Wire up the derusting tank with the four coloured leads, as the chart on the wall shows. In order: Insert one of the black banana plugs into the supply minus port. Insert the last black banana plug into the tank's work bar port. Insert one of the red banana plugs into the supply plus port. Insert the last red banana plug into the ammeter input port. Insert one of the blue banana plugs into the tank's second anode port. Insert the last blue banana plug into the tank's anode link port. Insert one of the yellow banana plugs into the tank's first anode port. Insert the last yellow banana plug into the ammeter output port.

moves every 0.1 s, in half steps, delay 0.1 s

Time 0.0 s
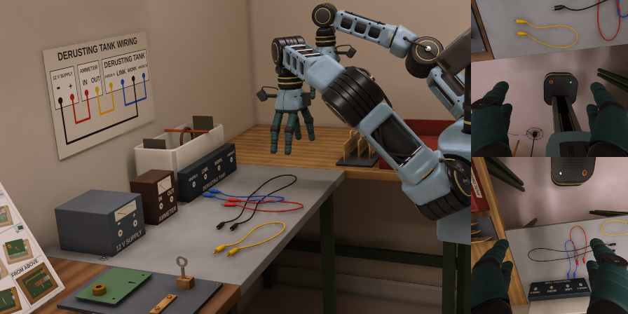C515 R564583714500600500447500415112t519434631i519566631m481566631r481434631e628560688 L529596622500600500553500585112t519566631i519434631m481434631r481566631e553557551

R503500497 L502500499
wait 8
Rt500501500i500499500m500499500r500501500 L500498494
R502498499t500512500i500488500m500488500r500512500 L494498474500494500500
L485498448500488500500
Rt500511499i500489499m500489499r500511499 L476500416500480500500e486520431
Rt500511499i500490499m500490499r500510499 L471500394500474500500e487528414
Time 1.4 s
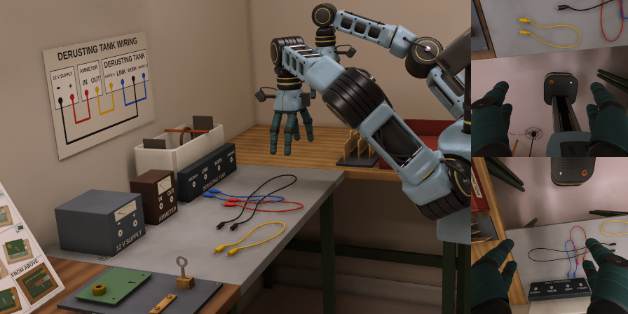C515 R564583714500600500447500415097t519444632i519557632m481557632r481443632e628560688 L528596619500600500551500586112t519566631i519434631m481434631r481566631e553558548

Rt500512496i500489498m500489498r500511498 L470500381500472500500e485540405
Rt500513489i500488492m500488492r500512492 L474498376500472500500e489548407
Rt500517483i500485486m500485486r500515486 L478498375498472501500e495552410
Rt500514485i500484483m500484483r500516483 L481498375497472500500e496558414
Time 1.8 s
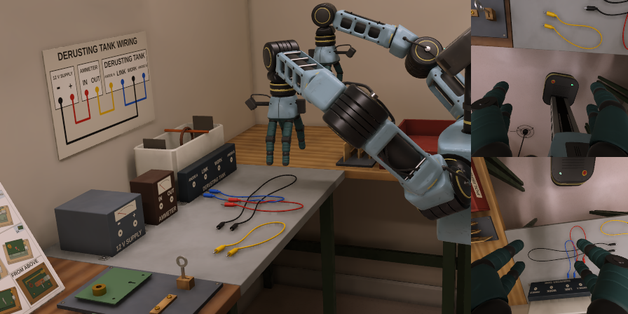C515 R563583714500600500447500415069t519459627i519544629m481544629r481456629e628560688 L522596599500600501536499593112t519566631i519434631m481434631r481566631e551564531

Rt500510489i500487486m500487486r500513486 L486500375497472500500
Rt500507494i500491490m500491490r500509490 L490500377497474500500
Rt500502498i500493495m500493495r500507495 L495500392497478500500e524538435
Rt500503499i500498498m500498498r500502498 L499498412497482500500e534516450
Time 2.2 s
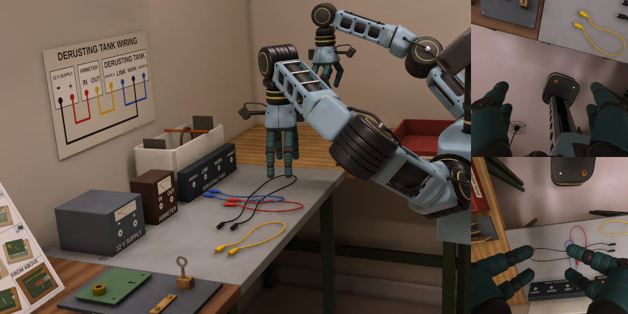C515 R563583714500600500447500415036t519475610i519527612m481527612r481473612e628560688 L519596577500600501520499598112t519566631i519434631m481434631r481566631e551575515

Rt500500499i500501500m500501500r500499500 L502498446e528502471
Rt500506497i500493496m500493496r500507496 L502498475e514496488
Rt500501500i500498499m500498499r500502499
Rt500506498i500492496m500492496r500508496
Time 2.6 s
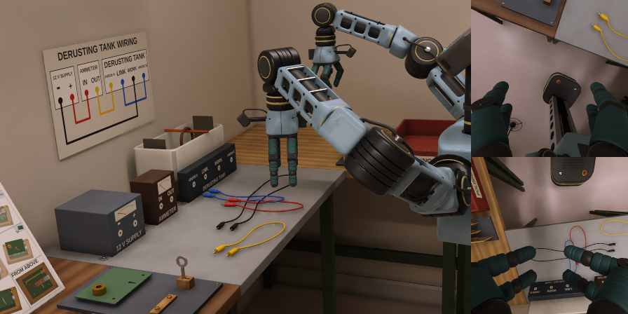C515 R564583713500600500447500415030t519477608i519524609m481524609r481476609e628560687 L519596565500600500512500599112t519566631i519434631m481434631r481566631e556577508

Rt500498501i500501501m500501501r500499501
hold
hold
R506498500 L506496500
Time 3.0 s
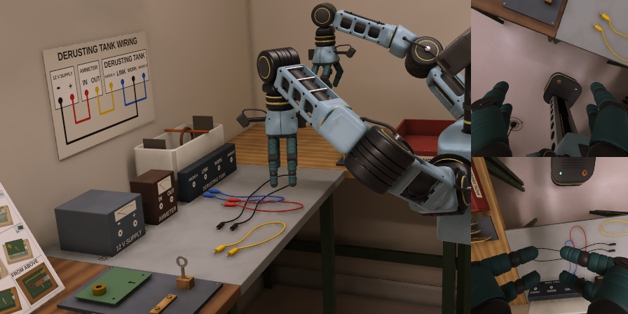C515 R563583713500600500447500415026t519479608i519521608m481521608r481479608e628560688 L518596565500600500512500599112t519566631i519434631m481434631r481566631e556577508

R507498499 L506496500
hold
hold
hold
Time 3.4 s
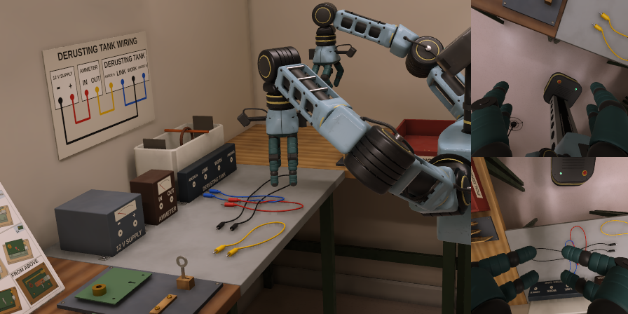C515 R564583713500600500447500415028t519477609i519522609m481522609r481478609e629560688 L519596565500600500512500599112t519566631i519434631m481434631r481566631e556577508

hold
R503498500 L503496500
R503488500e498494504 L503486500e501484502
R504472499e498478504 L503470500e501470502
R506456500e497462503 L503454500e501454502
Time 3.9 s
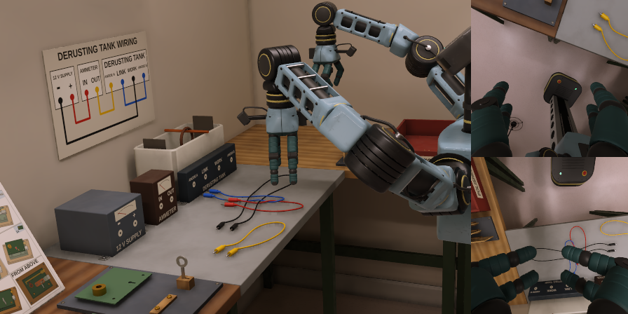C515 R564581713500600500447500415028t519477609i519522609m481522609r481478609e629558688 L519594565500600500512500599112t519566631i519434631m481434631r481566631e556575509

R506442500e489456496 L504442499e501446504
R503440500e488454495 L503440500e501444504
R503442500e489454496 L503442500e498446504
R503446500e493454498 L503446500e500448503
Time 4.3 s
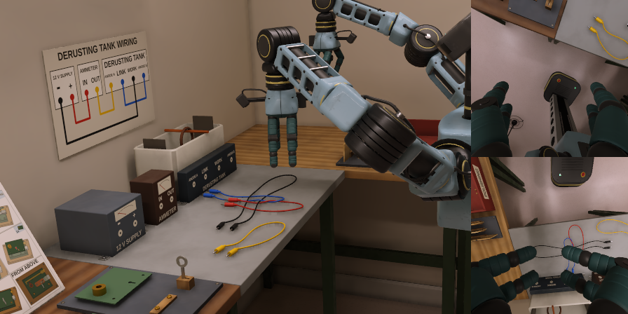C515 R564572713500600500447500415028t519477609i519522609m481522609r481478609e628552688 L519585565500600500512500599112t519566631i519434631m481434631r481566631e556567509

R503452500e497452500 L503450500e498450501
R503450500e497452500 L503450500e498450501
R503450500e498450501 L503450500e498450501
R504446499e497450500 L503446500e498446501
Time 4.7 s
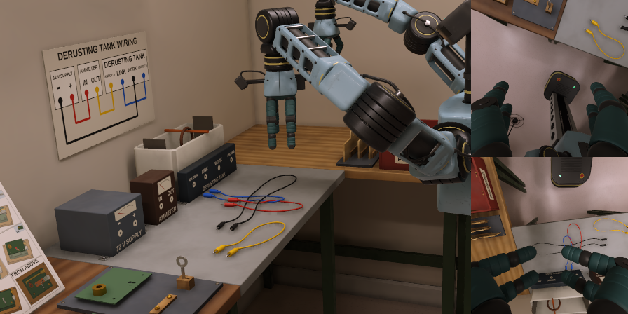C515 R564563714500600500447500415028t519477609i519522609m481522609r481478609e627543687 L519576565500600500512500599112t519566631i519434631m481434631r481566631e556558509

R504450499e498450501 L503448500e500448500
R504450499e497452500 L504448502e500448500
R503454500e498452501 L504452502e500450500
R503462500e507450505 L503460500e497456497
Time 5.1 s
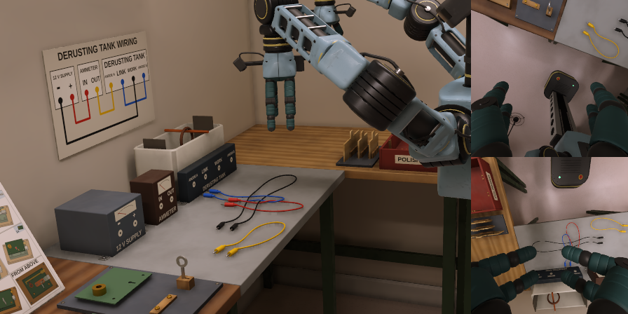C515 R564554713500600500447500415028t519477609i519522609m481522609r481478609e627534688 L519567565500600500512500599112t519566631i519434631m481434631r481566631e556549509

R503476500e507462505 L503476500e499470496
hold
hold
hold
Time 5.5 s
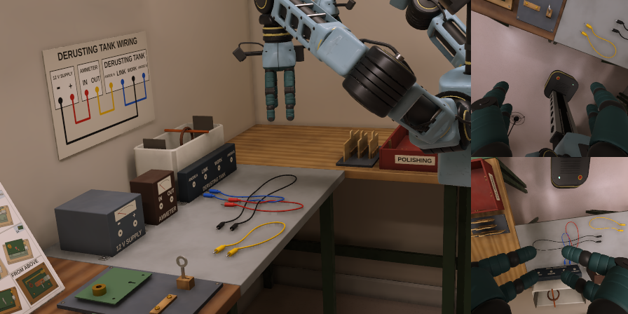C515 R564550713500600500447500415028t519477609i519522609m481522609r481478609e629527688 L519563565500600500512500599112t519566631i519434631m481434631r481566631e556543508

hold
R505512503499498498500
R505542512496494493500
R508586522493488485500
R512632529490482479500e504550557
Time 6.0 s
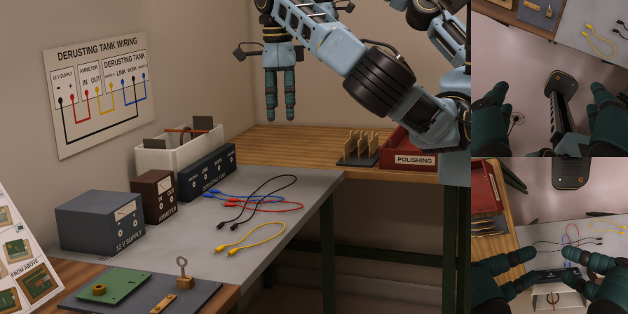C515 R564554714503600499449501414028t519477609i519522609m481522609r481478609e629528689 L519563565500600500512500599112t519566631i519434631m481434631r481566631e556543508

R522672529487474475500e512568576
R535702520484466475500e521586587
R552718506482456479500e535600591
R566722489483450486500e551612588
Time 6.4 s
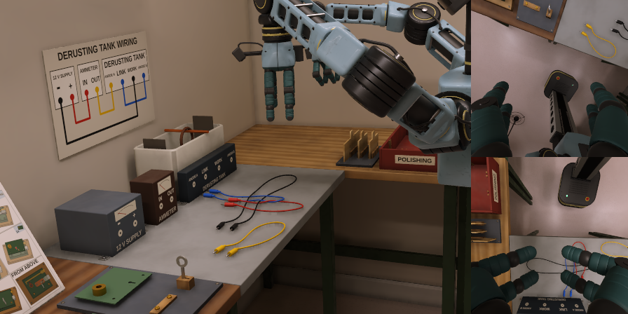C515 R569591719521597492468499405028t519477609i519522609m481522609r481478609e633543706 L519563565500600500512500599112t519566631i519434631m481434631r481566631e556543508

R578710471485446494500e568622581
R586690456487444506500e584620568
R590662445489446515500e599614552
R587630439492448522500e608598535
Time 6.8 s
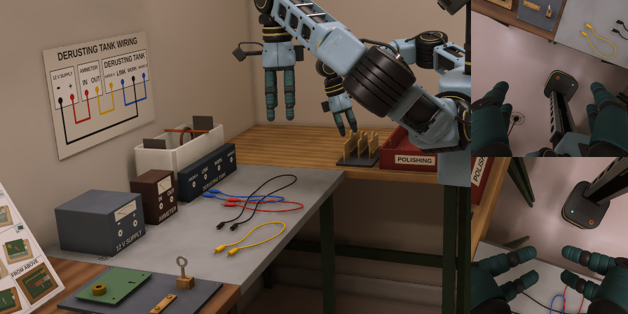C515 R582623714525597492497492400028t519477609i519522609m481522609r481478609e642559716 L519563565500600500512500599112t519566631i519434631m481434631r481566631e556543508

R583598440498454525500e608582519
R574568445502460527500e606564507
R565546450504466526500e597548497 Le498500501
R552528459504472523500e582530491
